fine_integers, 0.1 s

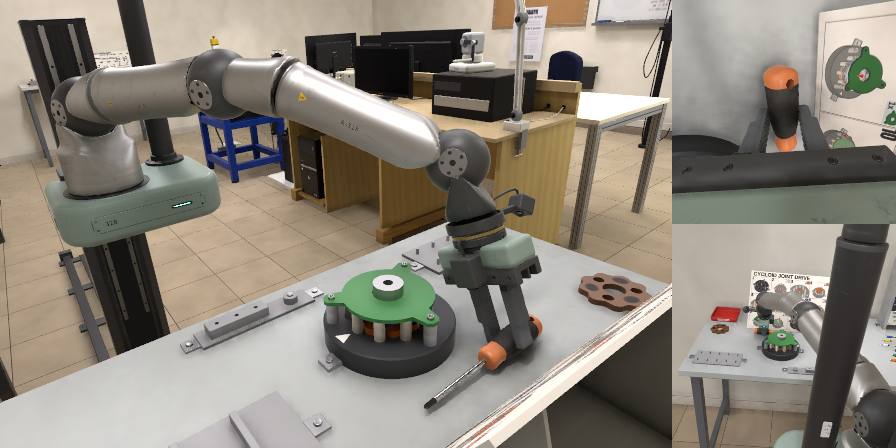R 797 303 27, 41 1 -91, 91 2 41, 32. Base. Camera 1055 -118 389, -76 51 -40, 58 81 -6
79671,30267,2723,19733,20095,4292,3241,0,0,0

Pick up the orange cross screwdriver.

77759,30213,6922,19722,20073,4305,43,-15,1,0
